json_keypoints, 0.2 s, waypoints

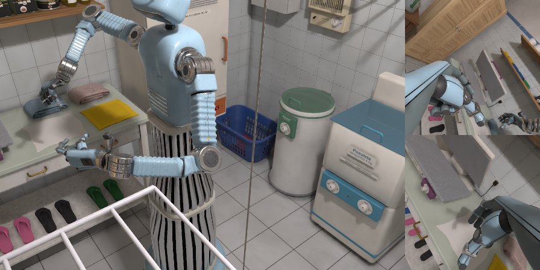R 380 -471 1143, -9 11 -99, 42 -90 -13, 80, tips 16 41 127, 25 137 127, 6 138 127, -11 138 122, -28 141 106. L 458 70 1270, -47 -88 3, -86 47 20, 26, tips 17 -54 128, 16 -123 127, 7 -70 82, -9 -63 72, -20 -61 63. Camera 740 1179 1996, -49 -67 -56, -80 60 -1
{"right": {"points": [391.3, -483.9, 1261.5, 359.2, -426.4, 1149.4, 401.7, -516.0, 1136.0], "thumb": [16.4, 41.0, 127.4], "index": [25.0, 137.3, 127.4], "middle": [6.4, 137.9, 127.5], "ring": [-11.3, 138.0, 122.4], "little": [-27.9, 140.9, 106.1]}, "left": {"points": [515.4, 175.6, 1265.9, 438.9, 80.8, 1274.5, 478.1, 59.3, 1265.5], "thumb": [16.7, -54.3, 127.7], "index": [16.4, -123.1, 127.2], "middle": [6.9, -69.7, 81.7], "ring": [-9.0, -62.8, 71.8], "little": [-20.4, -60.8, 63.1]}}

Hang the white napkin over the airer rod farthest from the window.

{"right": {"points": [372.2, -510.3, 1225.6, 346.0, -453.7, 1111.7, 381.3, -546.3, 1101.1], "thumb": [16.2, 40.4, 127.1], "index": [24.8, 136.8, 127.4], "middle": [6.4, 138.1, 127.3], "ring": [-11.3, 137.6, 122.4], "little": [-28.0, 140.7, 105.7]}, "left": {"points": [519.9, 161.1, 1233.3, 442.5, 70.1, 1258.6, 480.3, 46.9, 1250.6], "thumb": [15.9, -55.1, 127.2], "index": [16.4, -123.4, 127.2], "middle": [7.1, -69.0, 81.8], "ring": [-9.2, -62.8, 71.9], "little": [-19.7, -60.9, 63.2]}}
